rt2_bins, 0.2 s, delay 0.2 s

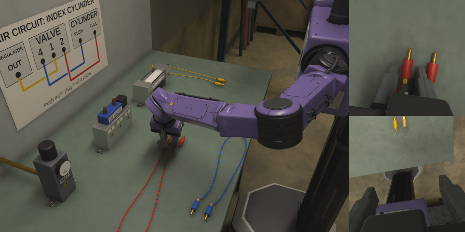R 336 -125 1230, 0 0 -100, 0 -100 0, 94. L 479 352 877, 4 -37 -93, -100 -10 0, 28. Base. Camera 173 1064 1529, 31 -75 -58, -92 -38 0

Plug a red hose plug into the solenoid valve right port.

0 128 128 128 128 128 128 0 128 128 128 128 128 128 255 128 128 128
